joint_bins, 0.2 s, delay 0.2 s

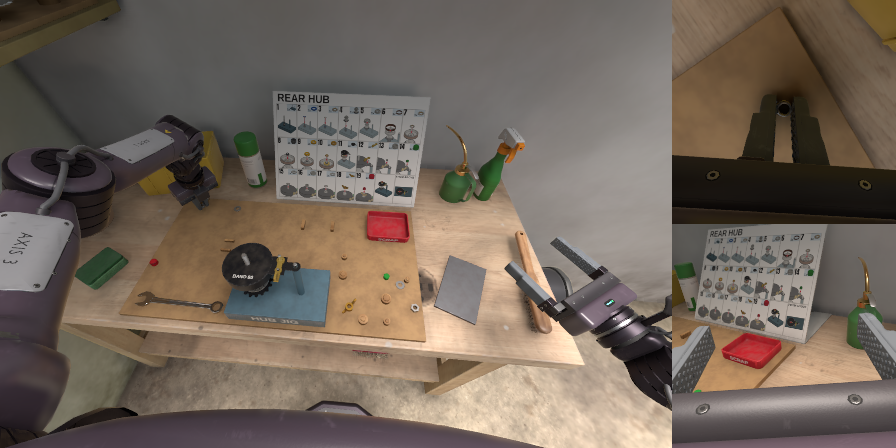R joints 38 107 -100 124 54 24 -109, 414 -333 214, 86 51 0, 51 -86 0, 110. L joints 87 30 -124 34 -58 13 -24, 662 455 26, 17 22 -96, 79 -62 0, 11. Torso joints 797. Base. Camera 131 5 622, 63 5 -78, 8 -100 0

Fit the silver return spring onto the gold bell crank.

128 128 128 128 128 128 128 255 144 146 135 170 118 109 140 19 128 128 128 128
